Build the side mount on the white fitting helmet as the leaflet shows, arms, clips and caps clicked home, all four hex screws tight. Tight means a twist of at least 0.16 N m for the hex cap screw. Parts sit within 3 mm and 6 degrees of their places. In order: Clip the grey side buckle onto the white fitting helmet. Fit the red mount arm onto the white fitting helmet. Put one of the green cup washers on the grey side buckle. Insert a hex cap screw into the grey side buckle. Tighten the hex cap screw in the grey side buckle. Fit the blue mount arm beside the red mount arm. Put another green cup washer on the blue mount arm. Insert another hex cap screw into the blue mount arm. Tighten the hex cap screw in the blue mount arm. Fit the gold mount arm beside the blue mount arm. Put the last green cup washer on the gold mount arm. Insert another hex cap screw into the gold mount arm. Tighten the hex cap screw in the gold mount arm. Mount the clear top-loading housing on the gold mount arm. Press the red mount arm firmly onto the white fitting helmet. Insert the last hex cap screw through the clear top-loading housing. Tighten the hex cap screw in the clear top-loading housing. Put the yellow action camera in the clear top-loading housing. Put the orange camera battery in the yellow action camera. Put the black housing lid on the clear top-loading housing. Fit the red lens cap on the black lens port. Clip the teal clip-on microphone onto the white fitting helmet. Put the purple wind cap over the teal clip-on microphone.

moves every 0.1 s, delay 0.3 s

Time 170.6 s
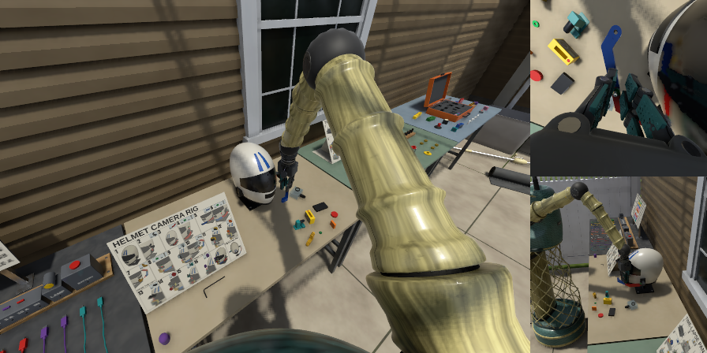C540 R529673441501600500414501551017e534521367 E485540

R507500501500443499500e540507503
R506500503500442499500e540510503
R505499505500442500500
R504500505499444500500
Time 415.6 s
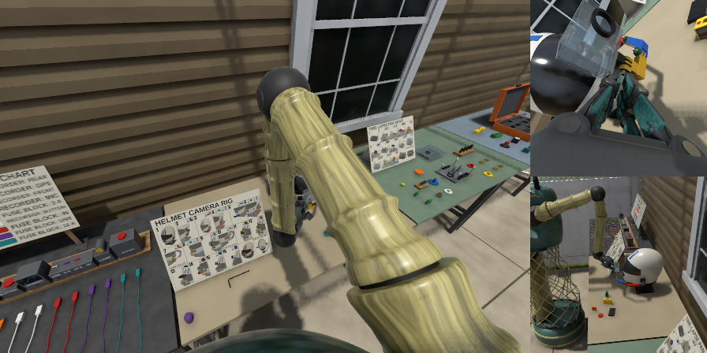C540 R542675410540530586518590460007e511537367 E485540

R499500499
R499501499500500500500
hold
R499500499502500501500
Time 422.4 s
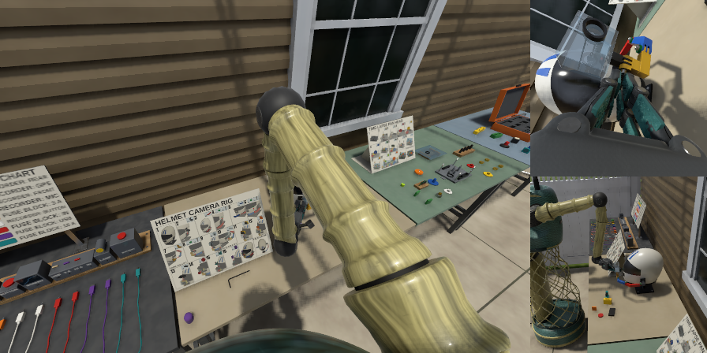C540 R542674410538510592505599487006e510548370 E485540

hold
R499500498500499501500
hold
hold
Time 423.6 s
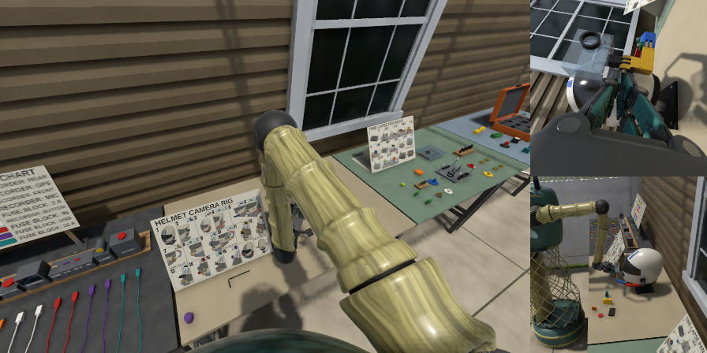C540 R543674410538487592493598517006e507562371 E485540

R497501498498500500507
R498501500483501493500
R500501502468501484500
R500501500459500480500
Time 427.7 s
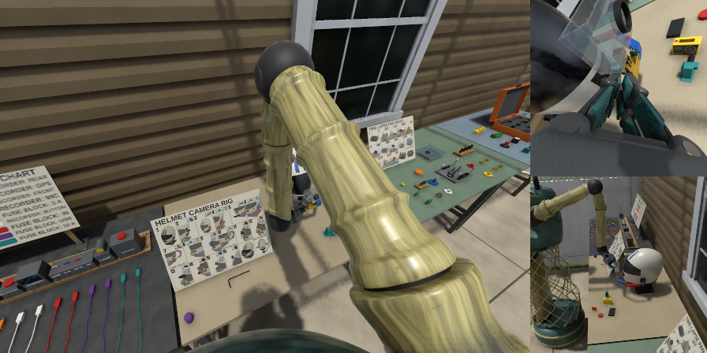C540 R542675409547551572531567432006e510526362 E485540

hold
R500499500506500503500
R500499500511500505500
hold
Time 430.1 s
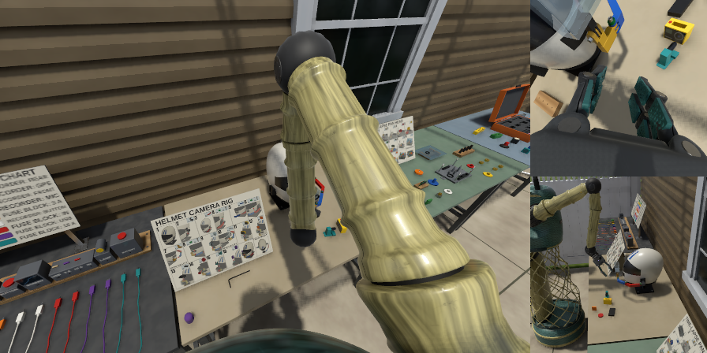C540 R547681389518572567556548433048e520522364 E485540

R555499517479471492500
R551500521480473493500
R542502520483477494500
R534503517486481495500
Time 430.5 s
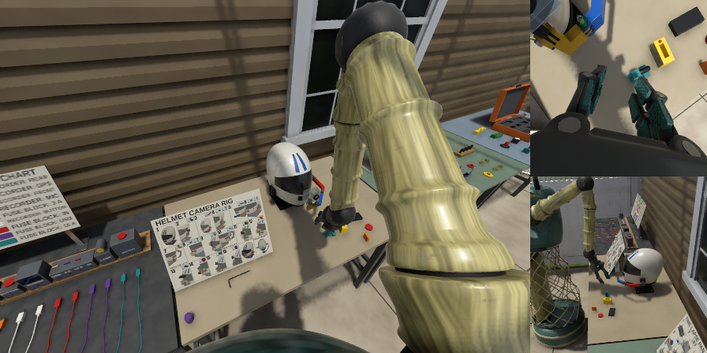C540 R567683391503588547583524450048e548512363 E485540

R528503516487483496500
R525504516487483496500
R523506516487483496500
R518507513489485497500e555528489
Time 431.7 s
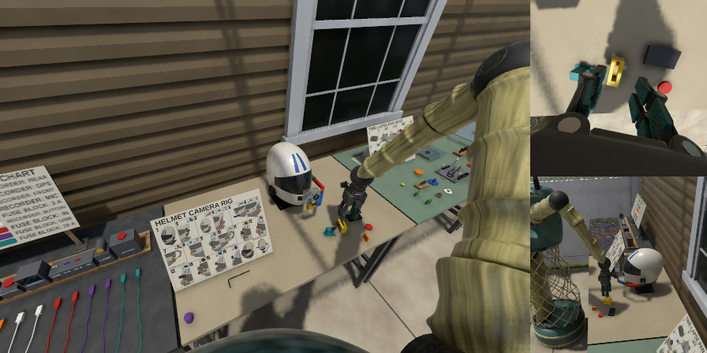C540 R597687407501600500600500509048e615524352 E485540

R498500500
hold
hold
hold
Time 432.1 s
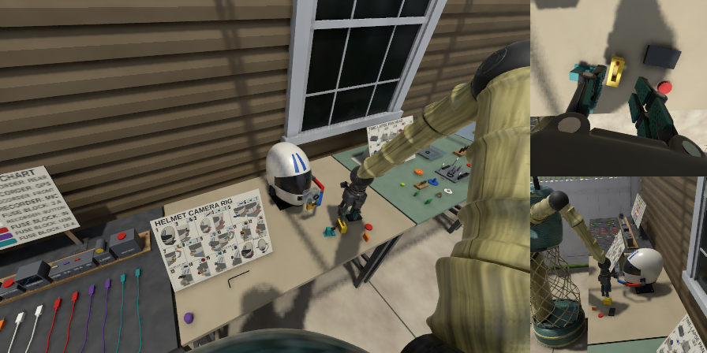C540 R597687407500600500600500509048e614524352 E485540

R499503499500499501500
R497506498500497501500e506508500
R496511498500497500500e508512501
R496515499501497500500e505515504
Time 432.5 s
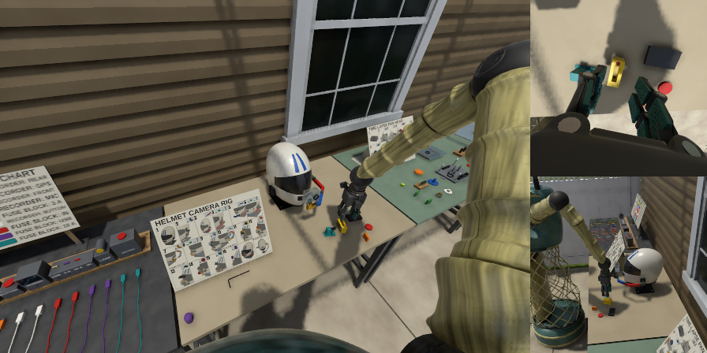C540 R596688407500600500600500509048e614524352 E485540

R498518499
R498519499500499500500
R498516500
R499513500
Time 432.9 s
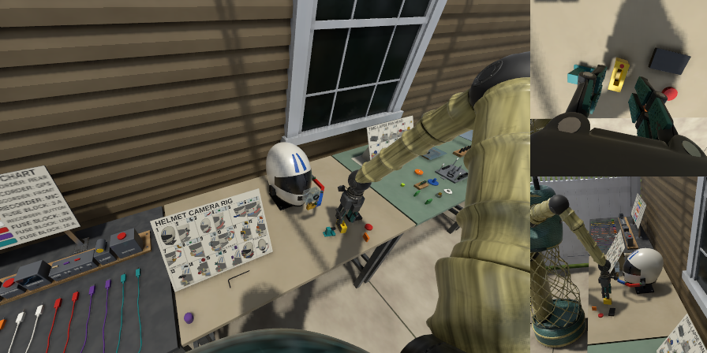C540 R595692407500600500599500513048e616529353 E485540

R499509499
R499506499
hold
hold
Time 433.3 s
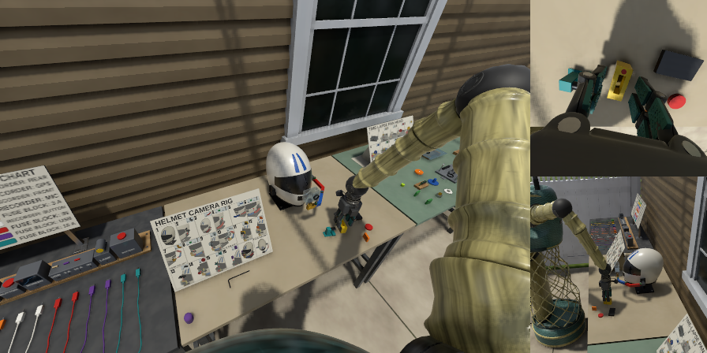C540 R595700407500600500599500514048e615534356 E485540

R500499500500500500473
hold
hold
hold
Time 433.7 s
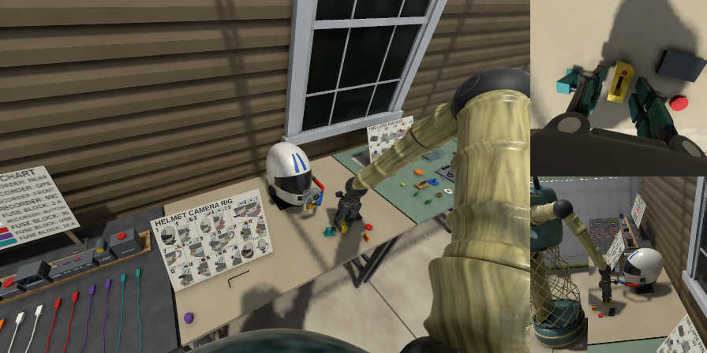C540 R595701407500600500599500514048e614536357 E485540

R499500499500500500493
hold
hold
R500496500500500500504
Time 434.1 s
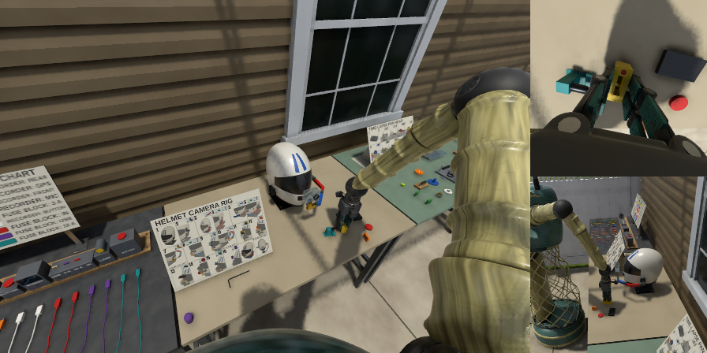C540 R595701407500600500599500514026e615536357 E485540

R500491499501500500500
R500485495503499501500
R502479491506498501500
R504471487510497502500
R506465484513494502500
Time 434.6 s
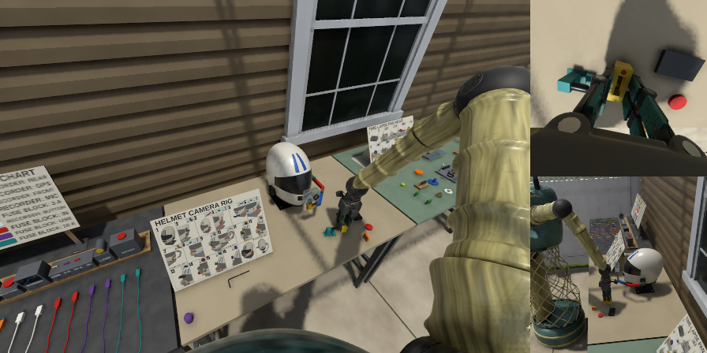C540 R595700407500600500599500514025e615534356 E485540

R506463486513491500500
R504462490513488499500
R503458496512484497500
R502451503510478494500e441460493
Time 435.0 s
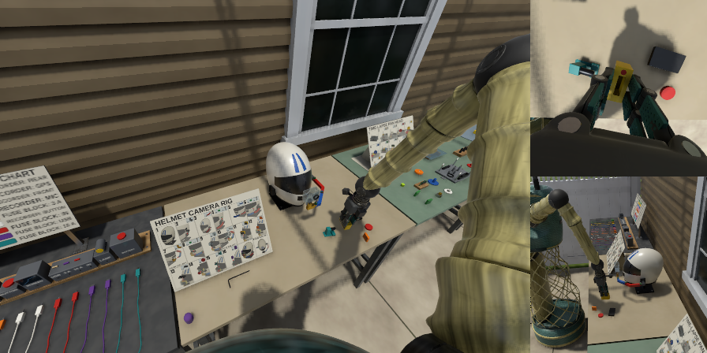C540 R597688402496599515598501520025e611519351 E485540

R497448509507473492500e451464487
R491450513504469490500e453467486
R484457516501468489500e452475489
R478464518498468489500e439485495
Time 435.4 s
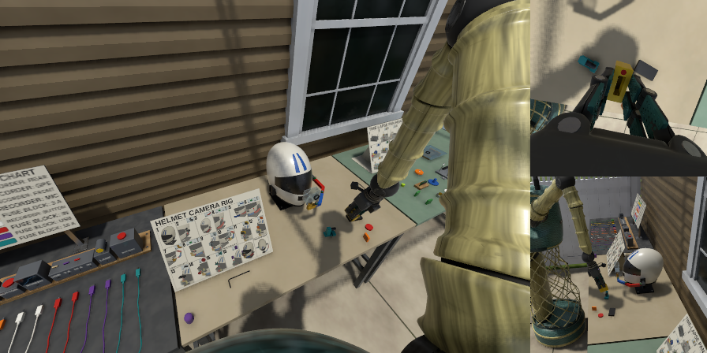C540 R599672399494595531592493539025e585499350 E485540

R474471516495468489500e427495500
R467475515493466489500e426501500
R461479514492464489500e432505498
R455484512491462490500
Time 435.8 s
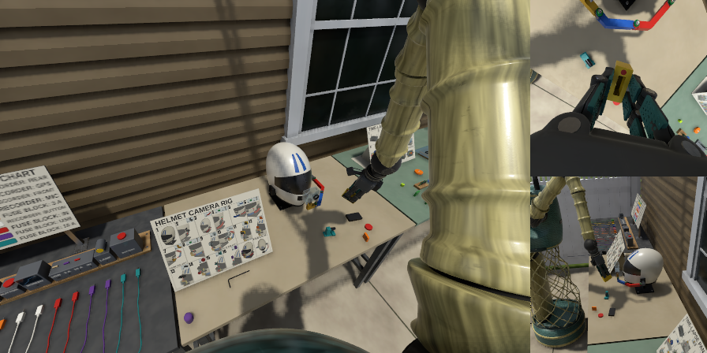C540 R593650407492595531557478579025e561488346 E485540

R453489509489463492500
R455493507489467493500
R462496505491473495500
R473497502493481497500
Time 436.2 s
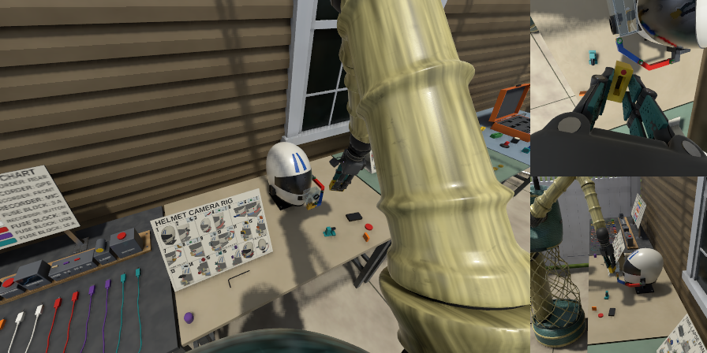C540 R577640413495599516504484599025e531489345 E485540

R485498501496489498500
R493499501498495500500
hold
hold
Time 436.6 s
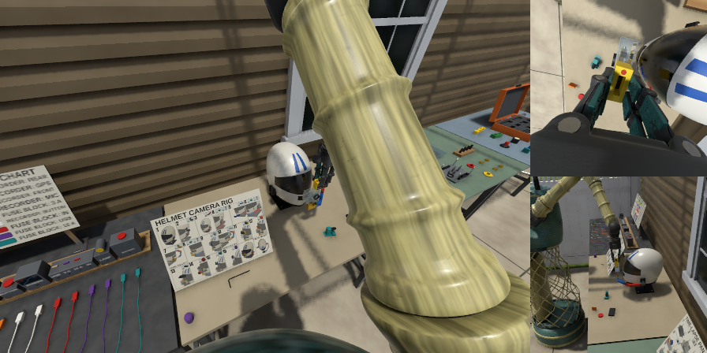C540 R561638415500600501462499593025e513494343 E485540

R500500499501500500500
hold
hold
R497500499
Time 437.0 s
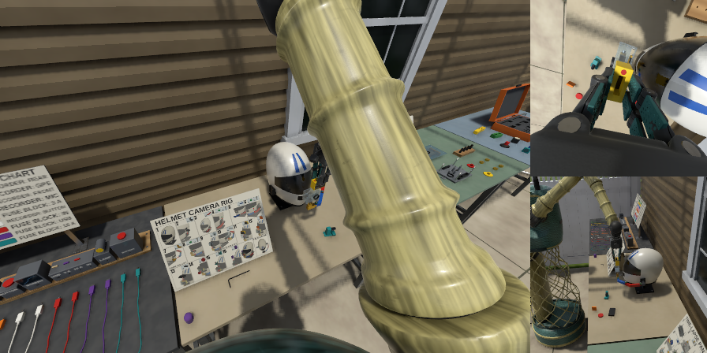C540 R559637415500600499458501591025e512495343 E485540

R493501497
R489501495
R487501494
R489503495
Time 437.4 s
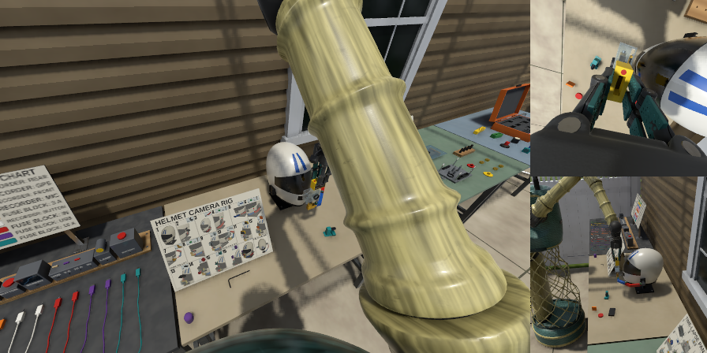C540 R558638415500600500458500591025e512495343 E485540

R493504497
R497504498
hold
R500501500
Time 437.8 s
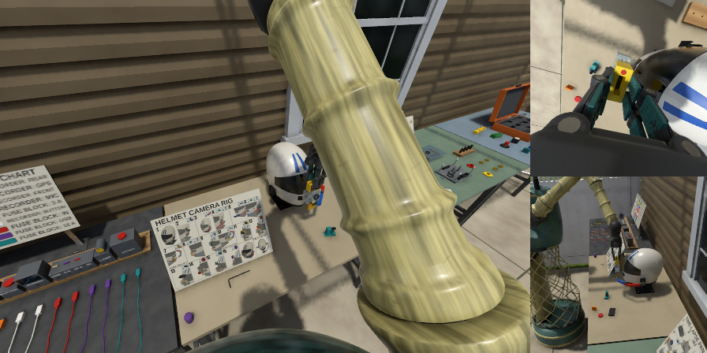C540 R553639413500600500458500591025e509494341 E485540

hold
hold
hold
hold
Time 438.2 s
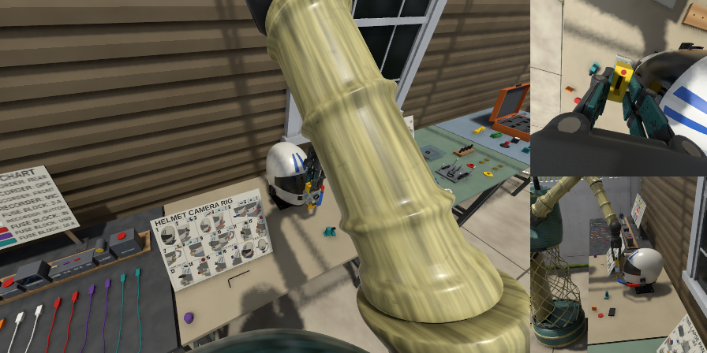C540 R553640413500600500458500591025e508495342 E485540

R500501499
R499503499
R499504500
R500504500
R500504500
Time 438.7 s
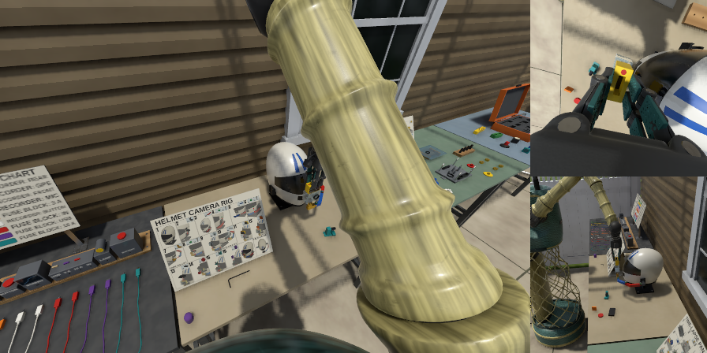C540 R553640413500600500458500591025e509495342 E485540

hold
hold
hold
R500503499
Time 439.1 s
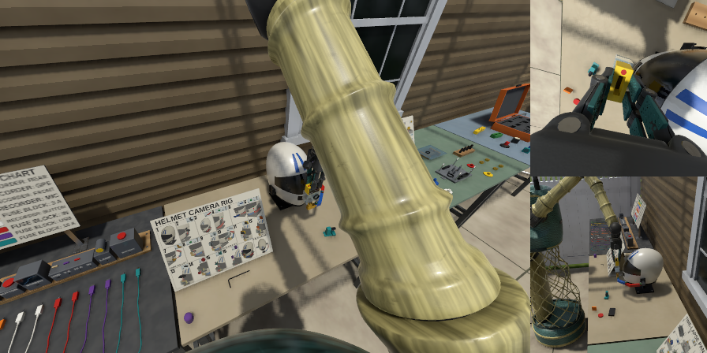C540 R553642413500600500458500591025e509496343 E485540

R500507499
R500512500
R500514500
R500512500
R500508500501500500510
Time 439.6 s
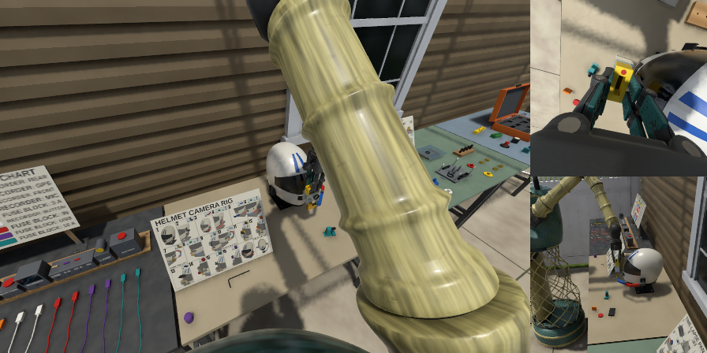C540 R553644413500600500458500591025e509497344 E485540

hold
R499501499500500500500
hold
hold
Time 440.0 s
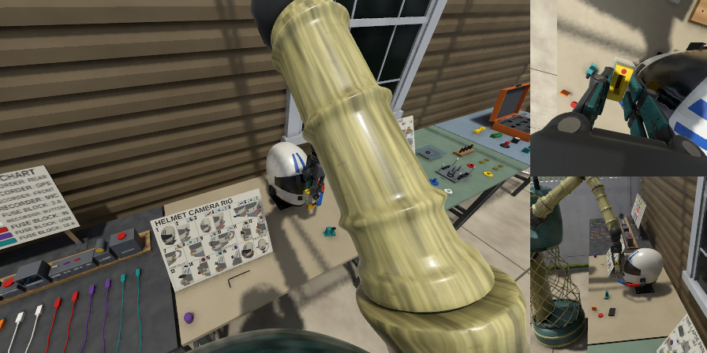C540 R553649413500600500458500591035e510499346 E485540

R500498500
R500495500
R500492500
R501490498
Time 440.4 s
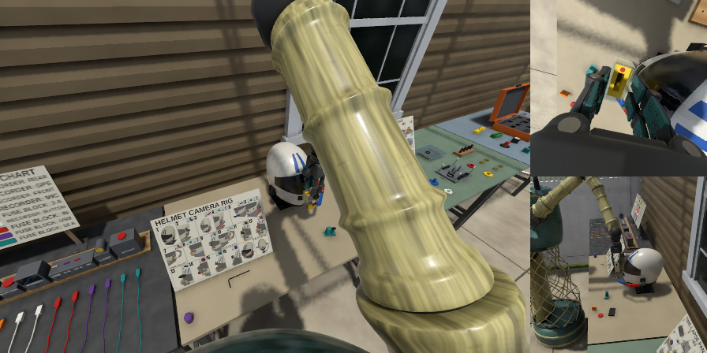C540 R553650413500600500458500591036e510500346 E485540

R506488495501503500500
R514487491503507500500
R525488484504512501500
R535491477506517502500
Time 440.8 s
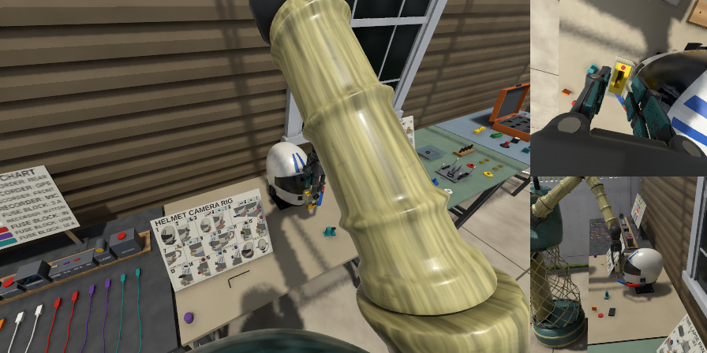C540 R553646412500600500458500591036e510498345 E485540

R545495473508524503500
R551502470508529504495
R550512472507531505500
R546522476507533506500e565496508
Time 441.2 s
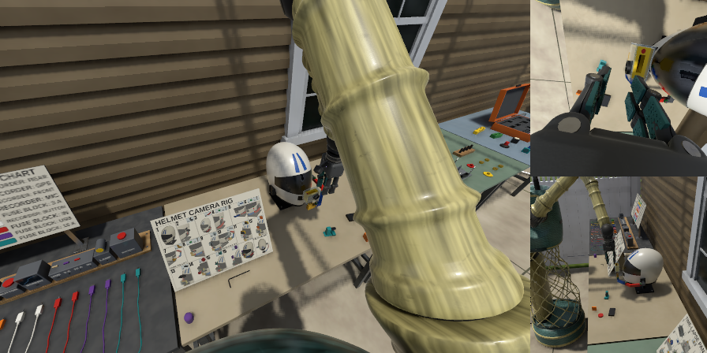C540 R566642404499600508480492598036e518490341 E485540

R540530483505533506500e563507513
R534537487503533506500e555518518
R531544492501533506500e541531525
R530551497498534507500
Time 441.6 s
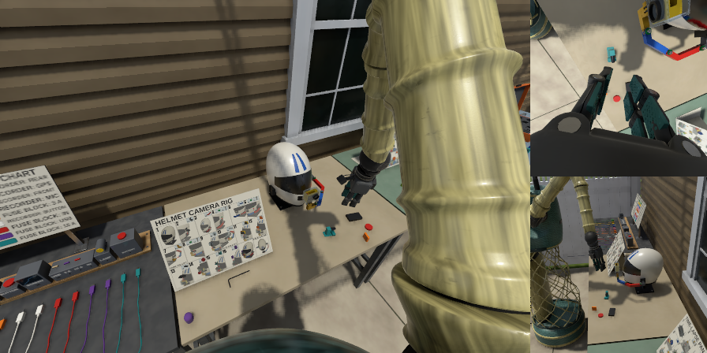C540 R586649393498598520529482594031e544484342 E485540

R529549501496533506500e525543531
R527543503494530504500
R526537504493527503500
R525531503492524502500
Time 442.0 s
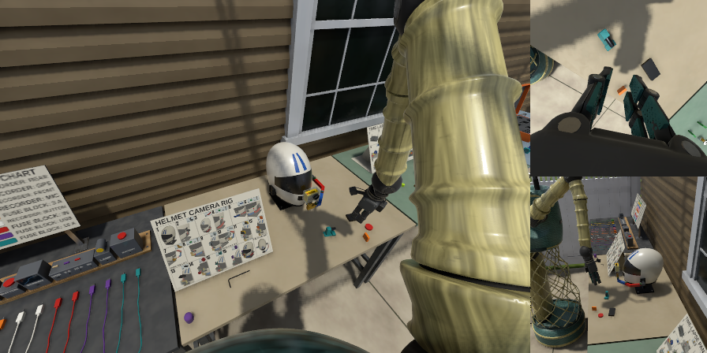C540 R600669390498598520573488567031e565496353 E485540

R526526503491523502500
R523519502492519501500
R519513501493514500500
R511506501496508500500
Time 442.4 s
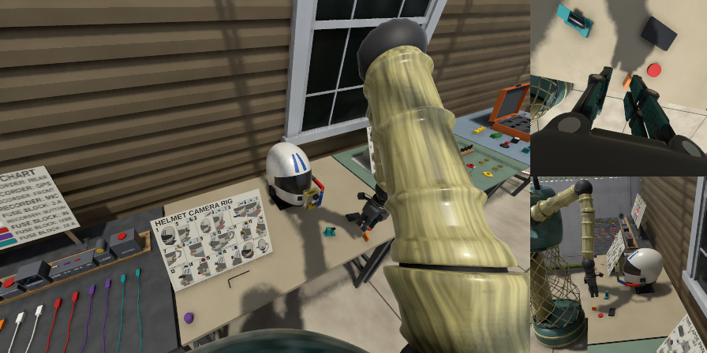C540 R611684391500600510593496538031e560518366 E485540

R504501499
hold
hold
R500503500
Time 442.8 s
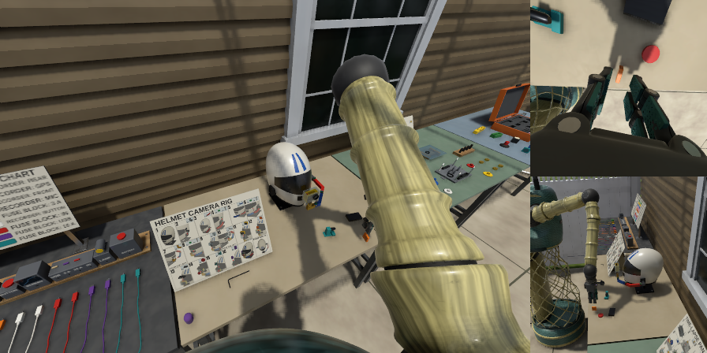C540 R620690392499600499599501516031e552533372 E485540

R500507500
R500511499500499499500
R500515499
R500518499501499500500
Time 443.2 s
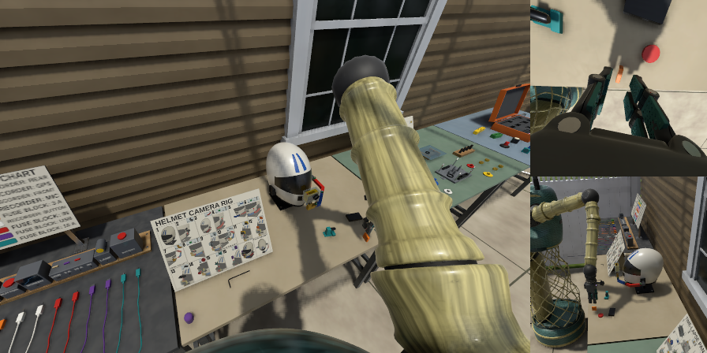C540 R620691392500600500599500516031e553533373 E485540

R501518499
R500516500
R500513500
R499508499
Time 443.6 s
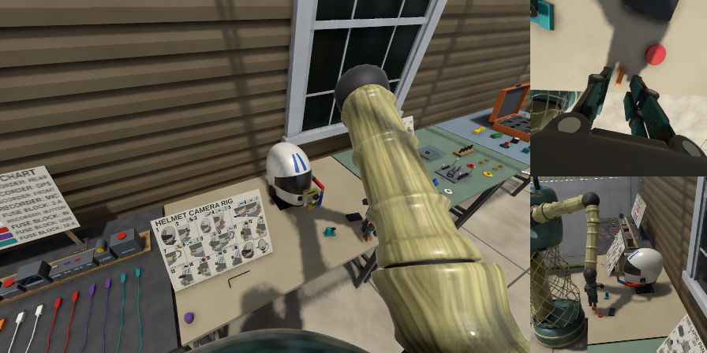C540 R621698391500600500598500518031e556538374 E485540

R499505500
hold
hold
R499499500500500500469
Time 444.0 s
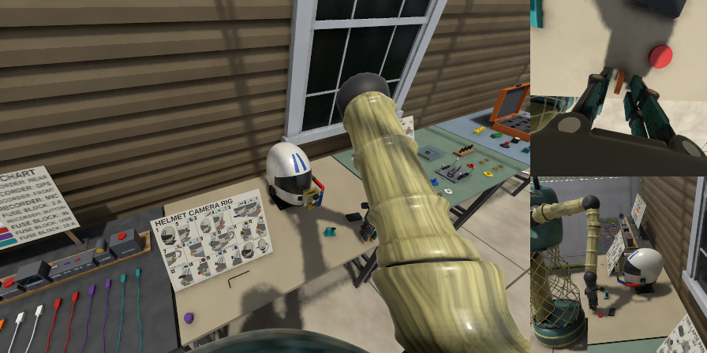C540 R621703391500600500598500518031e558542375 E485540

hold
hold
hold
hold
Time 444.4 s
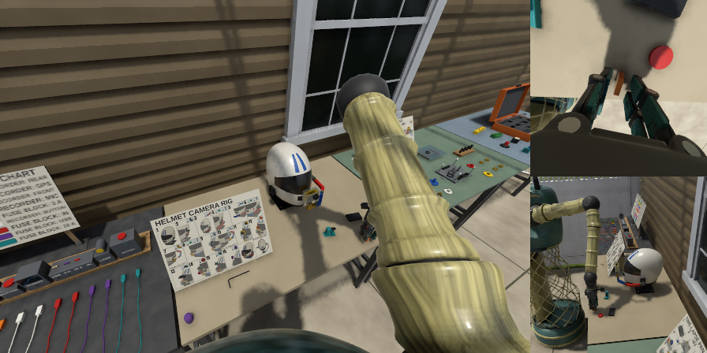C540 R620704391500600500598500518024e558543376 E485540

hold
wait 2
R500497499
R499493499
R495486499501503499500
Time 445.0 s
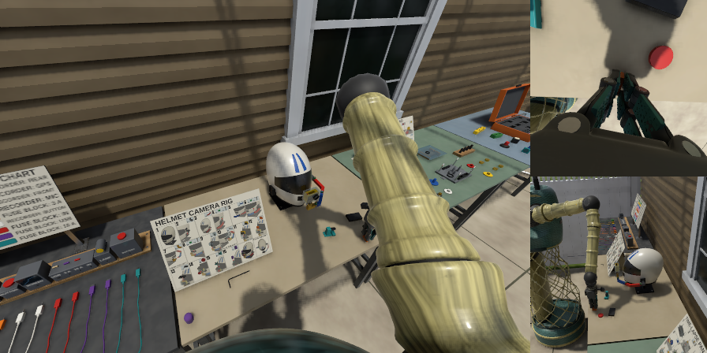C540 R620704391500600500598500518008e558543376 E485540

R490479497503507499500
R481472494505514499500
R474467491507520499500e496454483
R466463489509525499500e496447478
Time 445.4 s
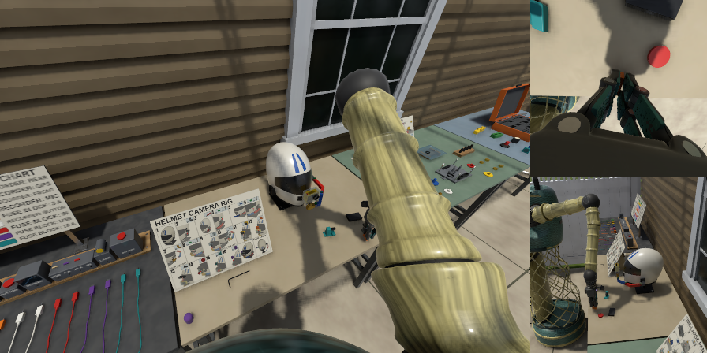C540 R619699391501600502599499514008e557540375 E485540

R461462488510528500500e488449476
R458461489508530502500
R458461490506530503500
R458461495505528504500e492453469
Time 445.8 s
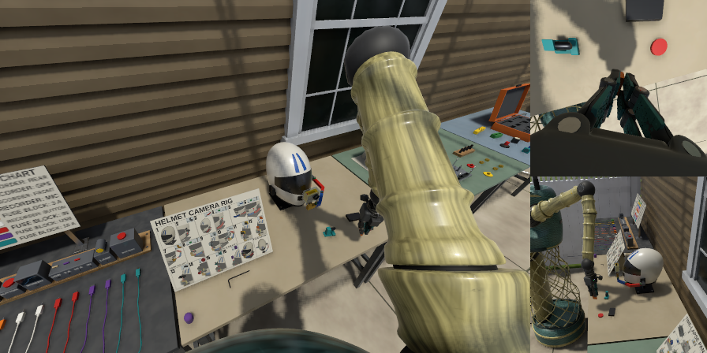C540 R606685387505599513598498482008e555521368 E485540

R459463499503525504500
R467471504500520504500
R474478509499515504500
R477481511499512504500
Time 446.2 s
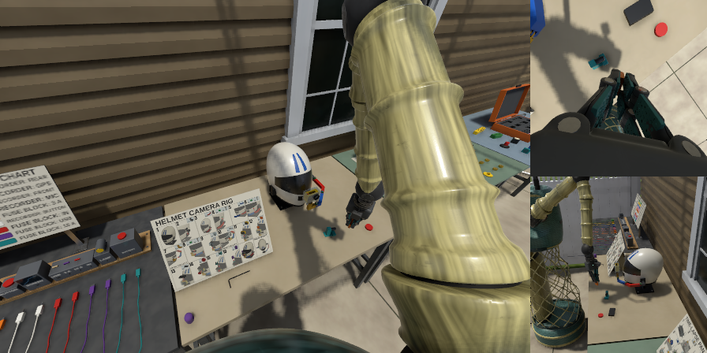C540 R588667384509598520581505441008e546500356 E485540

R473479516498512504500e566489478
R464474522496513505500e560498482
R459472528494513505500e550506490
R460474533494512505500e535512499
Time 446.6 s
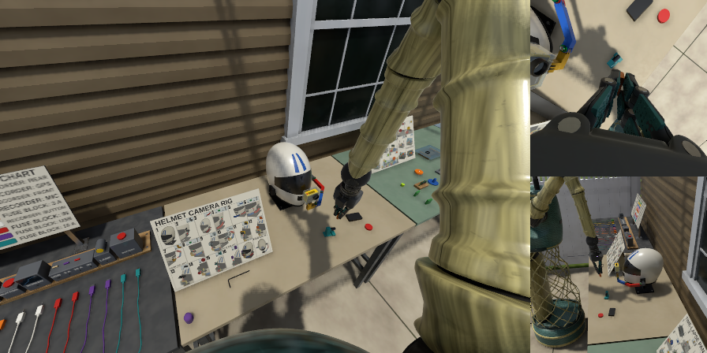C540 R575657388508598516565507425008e568486343 E485540

R464479535494510504500
R469483533494508504500
R476487526495506503500
R484492517497504502500
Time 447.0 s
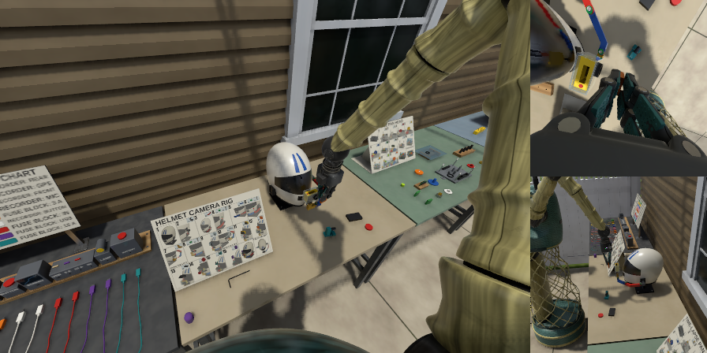C540 R561647399504600508551505414008e589487339 E485540

R490495509499502501500
hold
hold
hold
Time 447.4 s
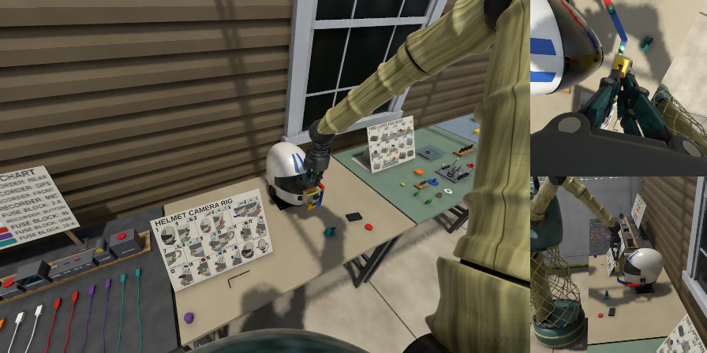C540 R550641410501600500542499409008e591493342 E485540

hold
R501503500
R503506500
R503508500
R503508500
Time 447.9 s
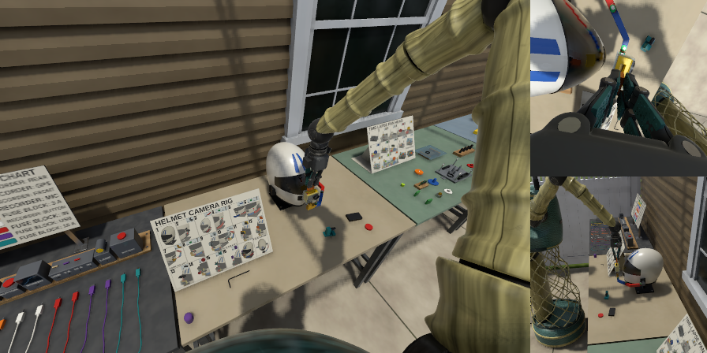C540 R549640411500600500542500409008e591493343 E485540

R502506500
R500503499
R499501499
hold
